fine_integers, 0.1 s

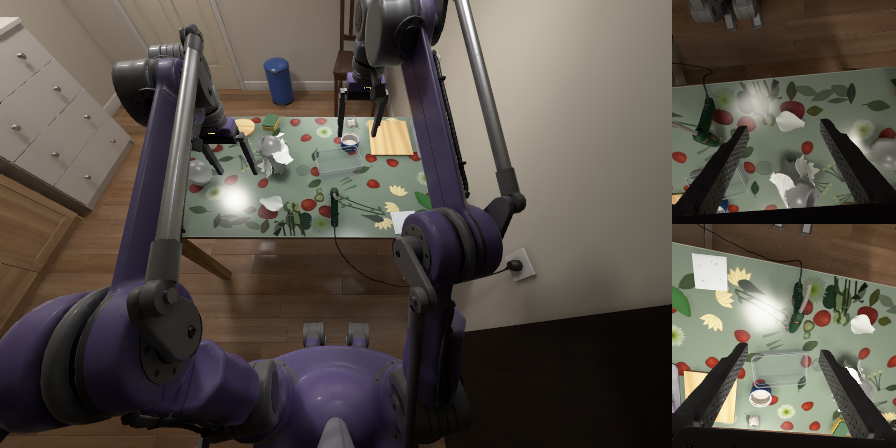R 530 -55 1124, 1 7 -100, -8 99 7, 80. L 430 258 1085, -1 0 -100, 0 100 0, 80. Camera 24 0 1526, 49 0 -87, 0 -100 0
53001,-5483,112357,-1265,31283,1074,8000,43033,25838,108531,11,-31270,-4,8000

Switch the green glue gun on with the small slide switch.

53098,-5986,109143,-3158,30893,2556,8000,44367,23052,107031,14,-31008,-3,8000
